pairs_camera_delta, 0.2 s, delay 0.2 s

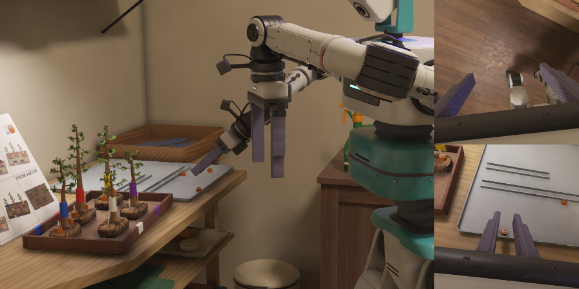R -54 71 2079, -69 62 37, 32 -20 93, 25. L 100 38 1432, 2 98 20, -21 -19 96, 128. Base. Camera 559, -2 -98 -20

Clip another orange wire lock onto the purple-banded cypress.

R: position x=+1 y=+22 z=+4 | L: position x=+0 y=+0 z=+0
